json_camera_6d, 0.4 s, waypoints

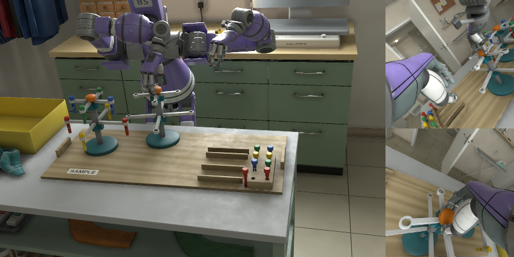R -143 -155 1745, 9 87 48, -52 45 -72, 33, tips 15 22 124, 24 70 125, 6 70 125, -10 43 56. L 89 -253 1756, -16 97 19, 62 -5 78, 21, tips 15 -29 124, 23 -64 125, 6 -64 126, -10 -40 66. Base. Camera 934, -9 -87 -48
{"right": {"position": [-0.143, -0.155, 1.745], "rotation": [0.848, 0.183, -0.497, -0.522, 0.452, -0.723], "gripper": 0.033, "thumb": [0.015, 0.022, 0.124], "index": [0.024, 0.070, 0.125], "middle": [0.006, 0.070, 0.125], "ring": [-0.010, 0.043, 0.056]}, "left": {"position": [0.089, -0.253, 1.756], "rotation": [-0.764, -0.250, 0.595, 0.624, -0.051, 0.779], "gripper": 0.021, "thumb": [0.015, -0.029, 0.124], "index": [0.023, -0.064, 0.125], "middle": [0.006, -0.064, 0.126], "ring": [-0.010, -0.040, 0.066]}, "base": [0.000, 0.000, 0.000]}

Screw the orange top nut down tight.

{"right": {"position": [-0.142, -0.154, 1.744], "rotation": [0.607, 0.332, -0.722, -0.790, 0.353, -0.501], "gripper": 0.019, "thumb": [0.019, 0.038, 0.121], "index": [0.023, 0.063, 0.124], "middle": [0.006, 0.065, 0.124], "ring": [-0.010, 0.043, 0.056]}, "left": {"position": [0.089, -0.253, 1.755], "rotation": [-0.763, -0.251, 0.595, 0.624, -0.050, 0.780], "gripper": 0.021, "thumb": [0.015, -0.029, 0.124], "index": [0.023, -0.064, 0.126], "middle": [0.006, -0.064, 0.126], "ring": [-0.010, -0.040, 0.066]}, "base": [0.000, 0.000, 0.000]}
